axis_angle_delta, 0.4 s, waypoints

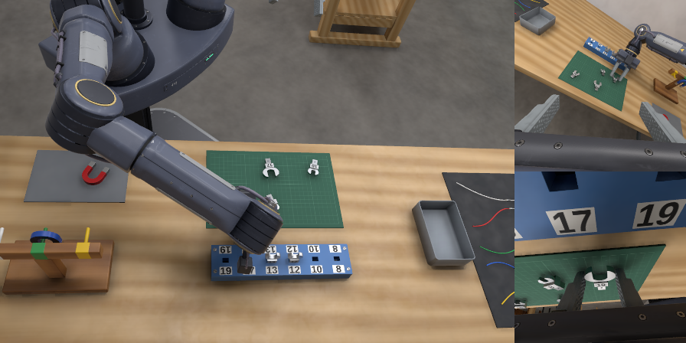R 522 -253 19, -38 45 -81, -77 -64 0, 41. L 383 85 275, 52 -65 -56, -55 -75 36, 110. Camera 714 -632 806, -23 50 -83, 80 58 13

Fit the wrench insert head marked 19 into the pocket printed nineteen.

right position: 0.5 -1.5 5.2; rotation: -0.77 -0.64 0.00 12.8; gripper: 3.1
left position: 0.0 0.0 0.0; rotation: -0.36 -0.93 0.04 0.1
